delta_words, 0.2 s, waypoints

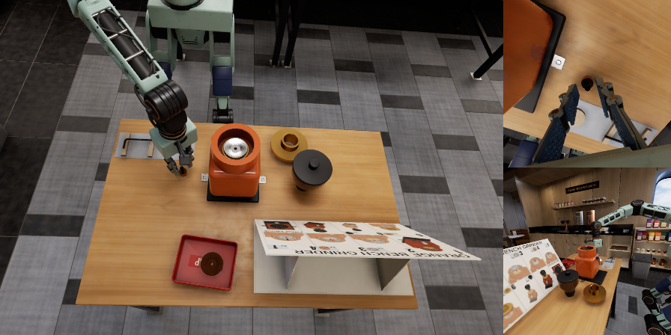R -138 796 414, -1 100 0, -77 -1 -63, 32. Base. Camera 850, 7 89 46, 100 -8 0

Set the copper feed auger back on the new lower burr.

R down 20 near 1 tipaway 0 B500500500
